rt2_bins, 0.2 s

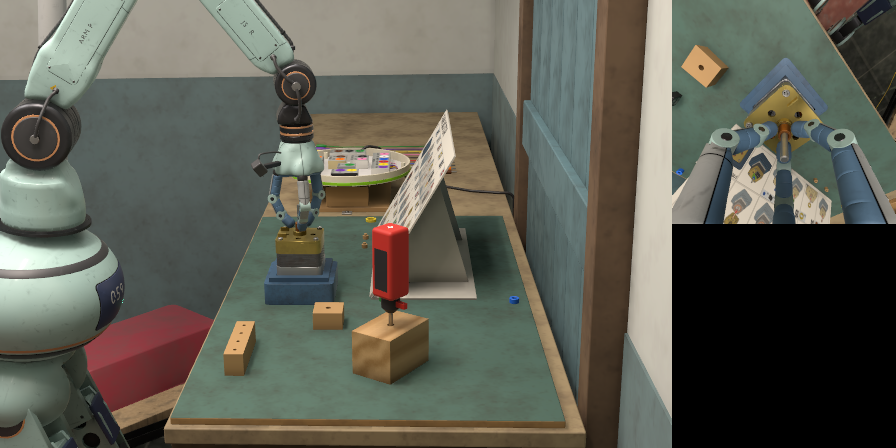R 422 60 151, 0 0 -100, -29 96 0, 18, tips 0 -17 146, 16 9 146, -14 8 146. Base. Camera 614 -1718 693, -7 95 -29, 100 6 -2

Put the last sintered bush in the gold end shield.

0 128 128 129 128 128 128 218 128 127 128 128 128 128 127 128 128 128 128 128
